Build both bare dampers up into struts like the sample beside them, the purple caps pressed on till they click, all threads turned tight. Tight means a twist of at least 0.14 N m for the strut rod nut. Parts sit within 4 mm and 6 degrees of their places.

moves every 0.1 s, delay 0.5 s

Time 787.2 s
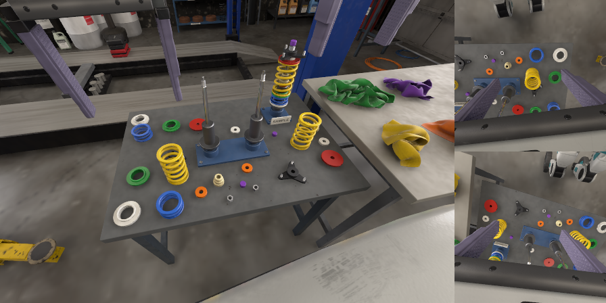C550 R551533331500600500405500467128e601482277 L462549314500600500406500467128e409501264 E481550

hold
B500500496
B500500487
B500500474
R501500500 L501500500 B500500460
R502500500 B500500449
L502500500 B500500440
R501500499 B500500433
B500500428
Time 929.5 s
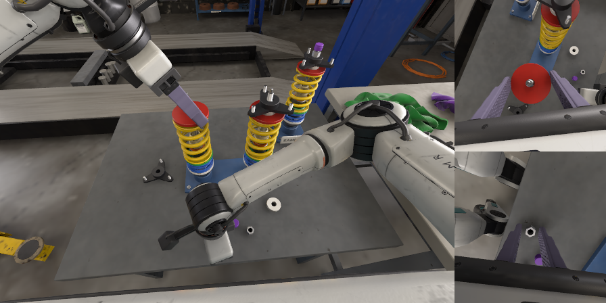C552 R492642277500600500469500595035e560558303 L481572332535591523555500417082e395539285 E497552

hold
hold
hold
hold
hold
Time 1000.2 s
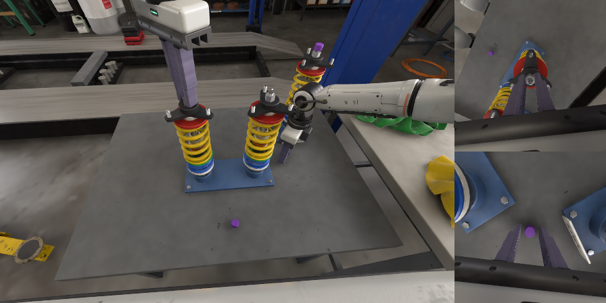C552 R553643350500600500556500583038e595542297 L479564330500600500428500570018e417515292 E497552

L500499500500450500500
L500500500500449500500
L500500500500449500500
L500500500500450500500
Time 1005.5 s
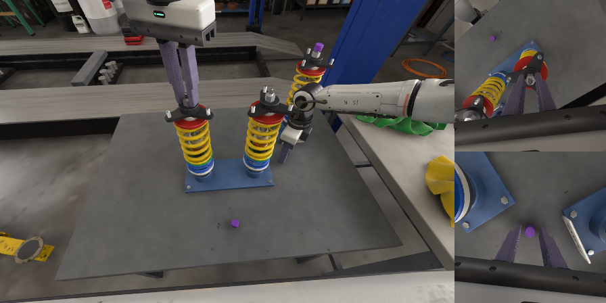C552 R553643350500600500556500583038e595542298 L479564331500600500409500541021e417514292 E497552

hold
hold
L500500500500497500500
L500499500500479500500
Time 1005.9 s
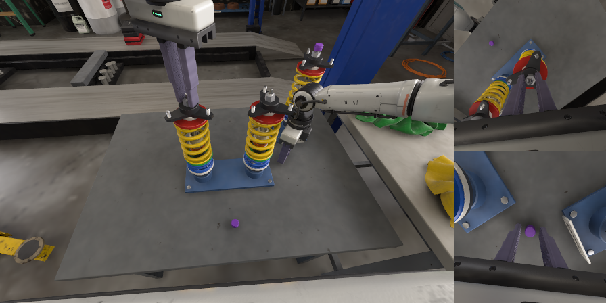C552 R553643350500600500556500583038e595542298 L479564331500600500413500550021e417515292 E497552

L500498500500460500500e500491497
L500498500500451500500
L500498500500450500500
L500499500500450500500
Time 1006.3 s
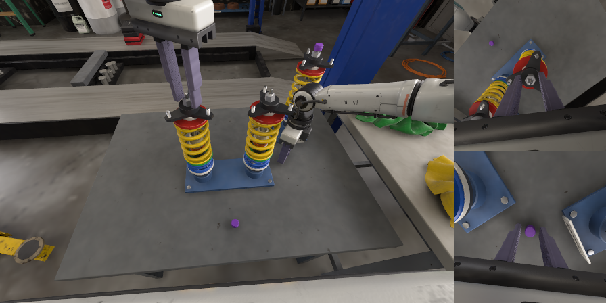C552 R553643350500600500556500583038e595542298 L479564331500600500413500549036e417515292 E497552

L500498500500449500500
L500498500500449500500
L500498500500450500500e501490496
L500498500500450500500
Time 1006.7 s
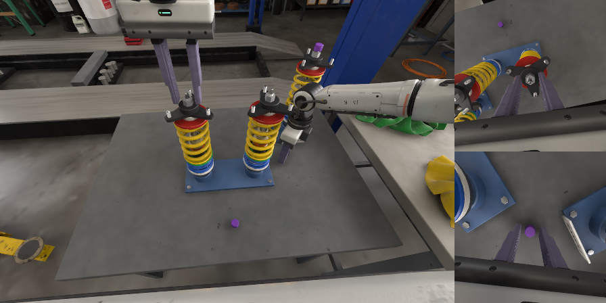C552 R553643350500600500556500583038e595542298 L479563331500600500400500493036e417512291 E497552

L500498499500449500500
L500499500501449500500
L500499500501453500500
L500499500500471499500
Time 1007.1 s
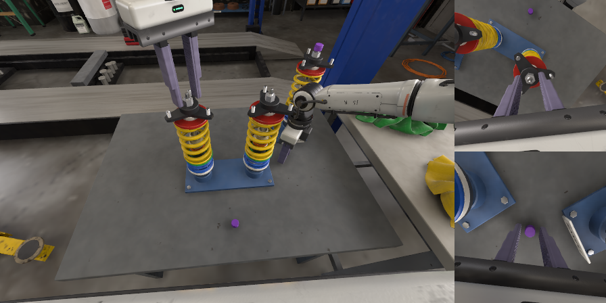C552 R553643350500600500556500583038e595542298 L479563331500600500433500426036e417510290 E497552

hold
L500500500500499500500
hold
R500500500500500500473 L500500500500500500503
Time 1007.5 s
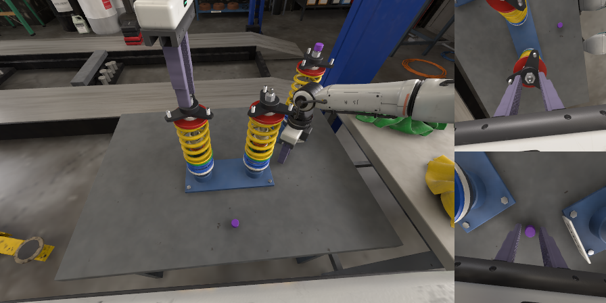C552 R553642350500600500556500583038e595542298 L479562331499600500503500400036e417505289 E497552

hold
R500500500 L500500500
hold
hold
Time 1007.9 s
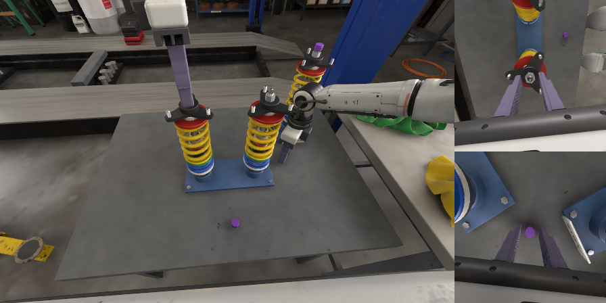C552 R553642350500600500556500583038e595542298 L479562330500600500519500402036e417505288 E497552

hold
R501498500 L500498500
R504489499 L502489498
R507477497501500500500 L505479493
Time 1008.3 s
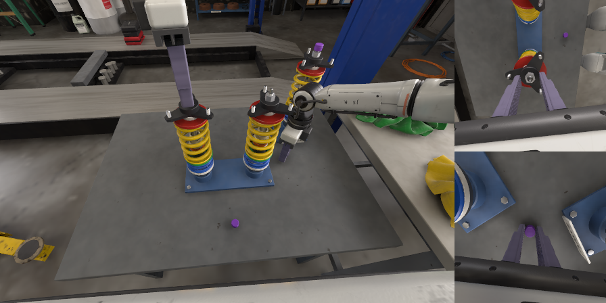C552 R553642350500600500556500583021e595542298 L479562330500600500520500402039e417505288 E497552

R512464494e516477491 L511477481e504484493
R515456492 L518484469500499499500
R514452491 L520503463
R511451492 L518521464500500499500
R506450493 L514534468500501499500
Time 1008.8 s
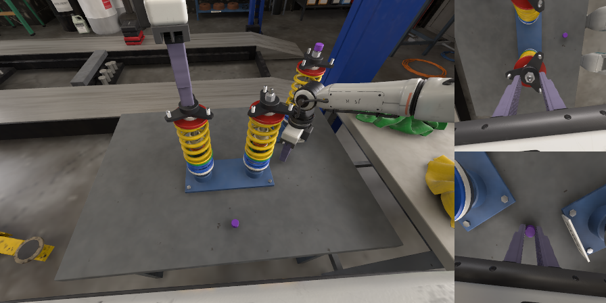C552 R554641350500600500556500583021e597541297 L479560330500600500519500402039e418504288 E497552

R501449493499500499500 L511540472500501499500
R496449493 L509543475
R492450494e497477496 L509545477499501499500e501512506
R489451494e494476497 L510545479
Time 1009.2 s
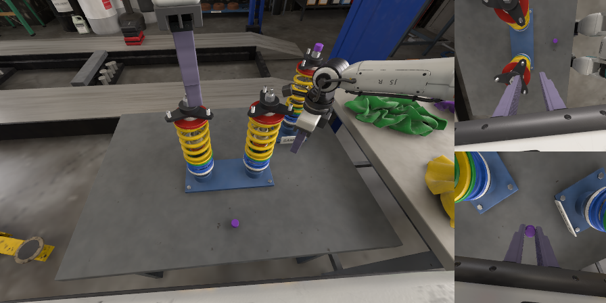C552 R559623347500600501556499583021e605531292 L486555319501600500520500402039e418499286 E497552

R486450494 L511545481500501500500
R483451495 L513546483
R481453495499501500500 L514546484
R477455494 L514546486500500500500
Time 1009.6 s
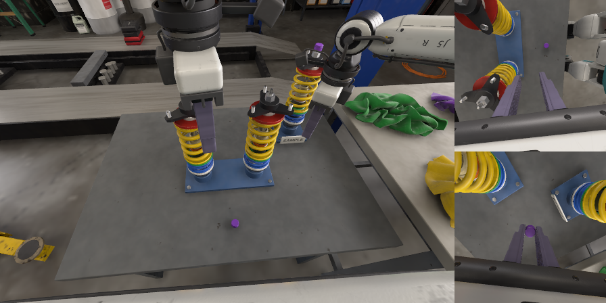C552 R560600344500600501556499583021e609522287 L491571306501600501519501402039e417503288 E497552

R473457493 L515546487500500501500
R468461492 L514547490
R463467492e474479504 L513547492
R459476491500499500500 L510547494500499500500
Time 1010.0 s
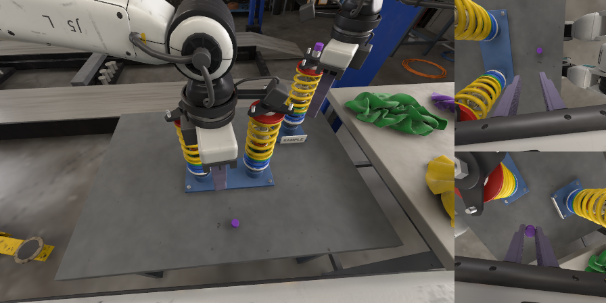C552 R554578342500600501556499583021e606512286 L496591297501600501518500402039e421509292 E497552

R459485490 L507544497
R468498492 L504536498e510520503
R479507495 L501525499e508511501
R489507497 L500513500e504505500
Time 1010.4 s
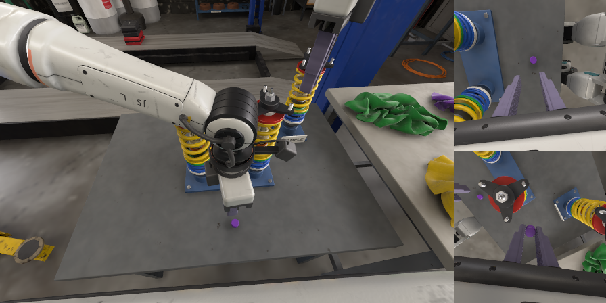C552 R543559338500600500557500582021e597503288 L502612291500600500518500402039e432519297 E497552

Le501501500
hold
hold
hold
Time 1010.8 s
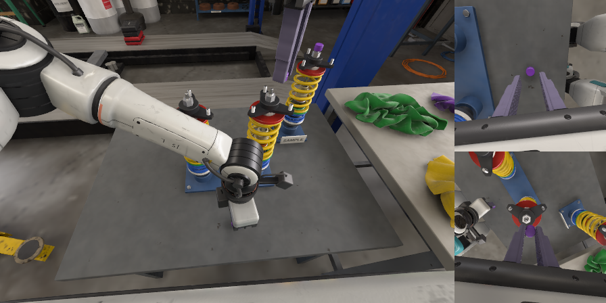C552 R526553335501600500556499583021e586498291 L505631289500600500519500402039e439530299 E497552

hold
R501505501 L501509500
R501509501 L501518501
R501511501 L500520501
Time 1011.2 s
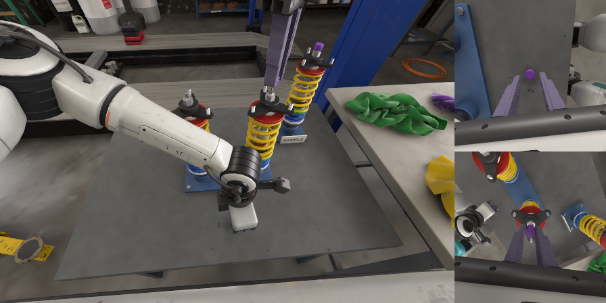C552 R523554334500600500556500583021e584498291 L505634289500600500519500402039e440531299 E497552

R500509501 L500517500
R500508500 L500510499
R500509500 L500503500
R500509500
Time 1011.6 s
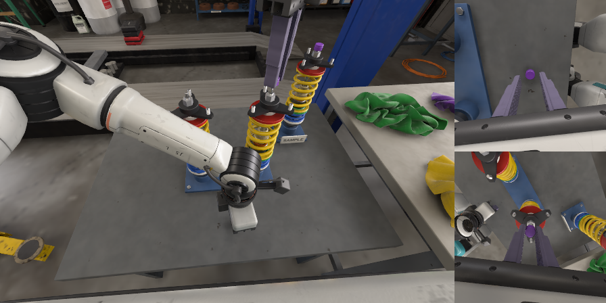C552 R524555334500600500556500583021e584499292 L505635290500600500519500402039e441532299 E497552

R500512500
R500513500
R500511500
R501506500
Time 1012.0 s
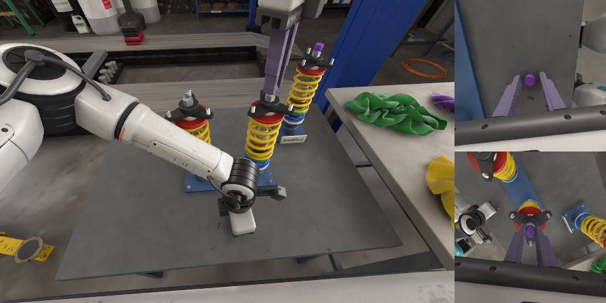C552 R524559334500600500556500583021e585500292 L506642289500600500519500402039e442536299 E497552

R501503500
R501502500
hold
hold
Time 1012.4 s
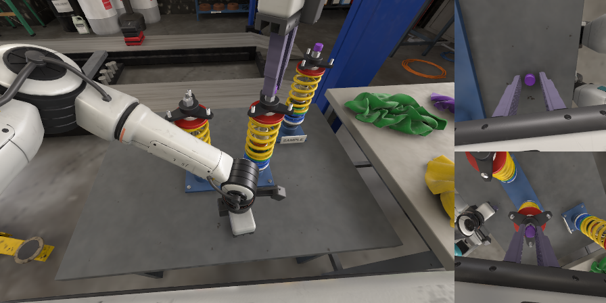C552 R524560335500600501556499583021e586501293 L506643290500600500519500402039e442536299 E497552

R500500500500500500500
hold
hold
hold
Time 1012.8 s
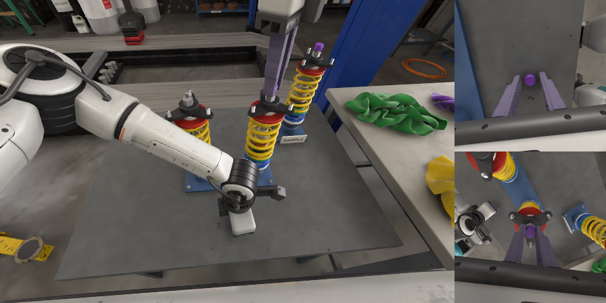C552 R524560334500600500556500583021e586501292 L506642290500600500519500402039e442536299 E497552

R500500500500500500510
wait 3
R500498500
R500493500
R500488500
R500487500
R500489500
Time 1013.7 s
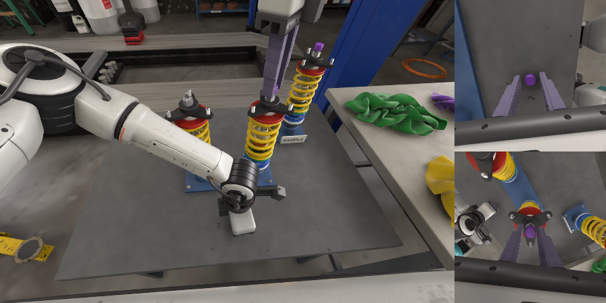C552 R524560334500600500556500583031e586501292 L506642290500600500519500402039e442536299 E497552

R500494500
hold
hold
R500501500500500500469
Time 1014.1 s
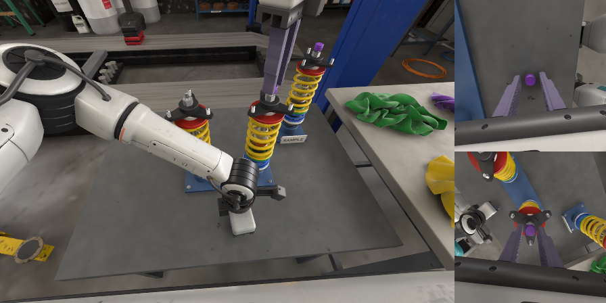C552 R524557334500600500556500583031e585500292 L506642290500600500519500402039e442536299 E497552

hold
hold
hold
hold
hold
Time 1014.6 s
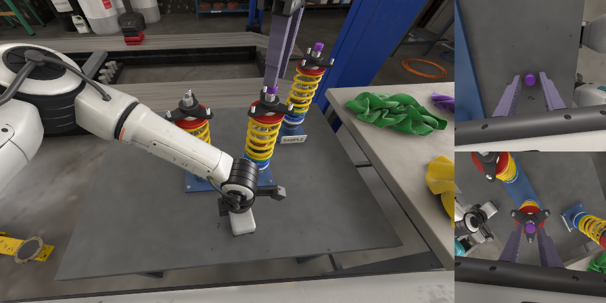C552 R524554334500600500556500583031e584499292 L506642290500600500519500402039e442536299 E497552

hold
R500501500
R500503500
R500504500
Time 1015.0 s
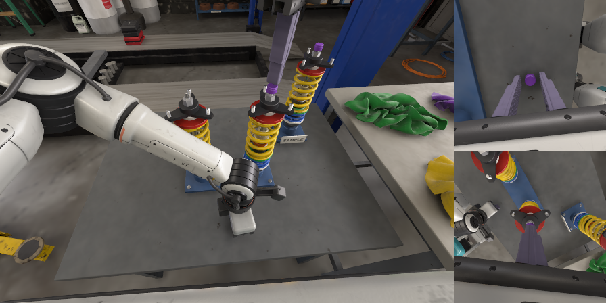C552 R524554334500600500556500583000e585499292 L506642290500600500519500402039e442536299 E497552

R500504500
R500504500
R500504500
R500504500
R500505500
R500507500
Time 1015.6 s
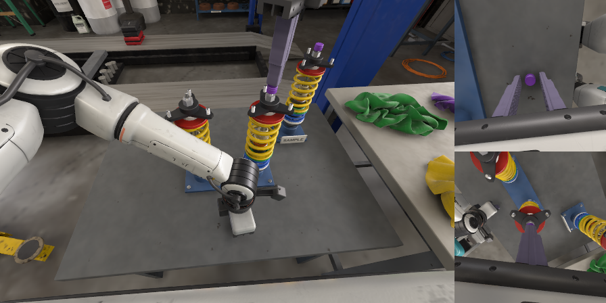C552 R524555334500600500556500583000e585499292 L506642290500600500519500402039e442536299 E497552

R500509500
R500511501
R501513501
R501515501
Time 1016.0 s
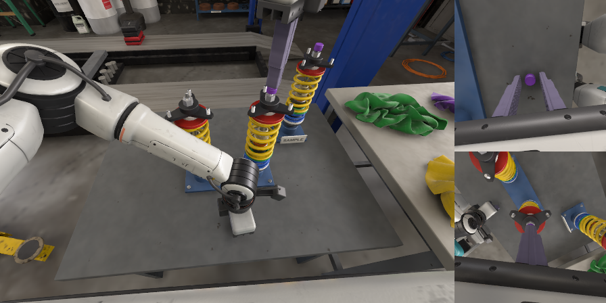C552 R524556334500600501556499583000e585500292 L506642290500600500519500402039e442536299 E497552

R501517501
R501518500
R501520500
R501522500
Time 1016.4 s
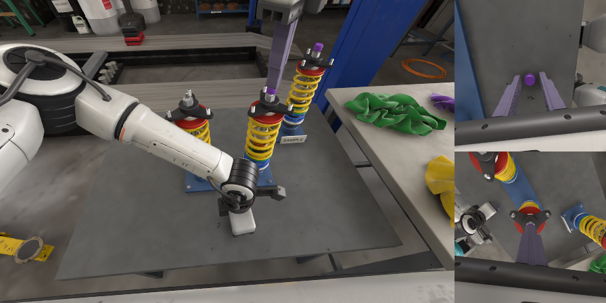C552 R524557335500600501556499583000e585500292 L506643290500600501519501402039e442536300 E497552

R501524500
R500502502499500500500
R500502501
R500502501 L500500501
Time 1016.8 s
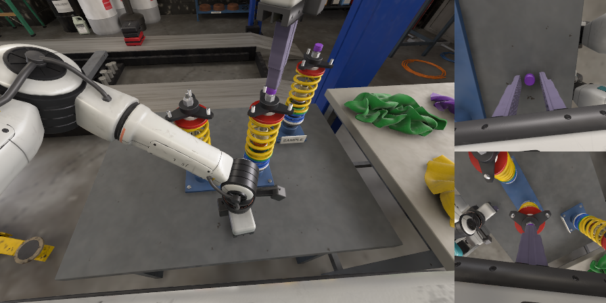C552 R524557335499600502557499582000e586500293 L506643290500600501519501402039e442536300 E497552

hold
hold
hold
R501498498498499499500
